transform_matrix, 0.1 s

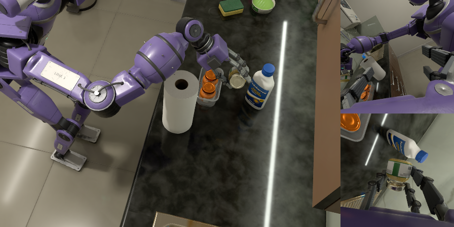R 819 17 237, 73 4 -68, 61 41 68, 59. L 317 208 333, 9 -96 -26, -98 -3 -21, 128. Camera 825 -769 1242, -14 49 -86, 94 35 4
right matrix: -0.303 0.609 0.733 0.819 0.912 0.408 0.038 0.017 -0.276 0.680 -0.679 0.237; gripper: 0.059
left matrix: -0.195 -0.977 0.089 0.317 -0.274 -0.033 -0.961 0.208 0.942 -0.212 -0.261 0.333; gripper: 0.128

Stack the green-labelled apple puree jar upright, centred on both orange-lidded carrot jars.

right matrix: -0.364 0.517 0.775 0.805 0.839 0.543 0.032 0.040 -0.404 0.661 -0.632 0.233; gripper: 0.047
left matrix: -0.195 -0.977 0.090 0.317 -0.274 -0.033 -0.961 0.207 0.942 -0.212 -0.261 0.333
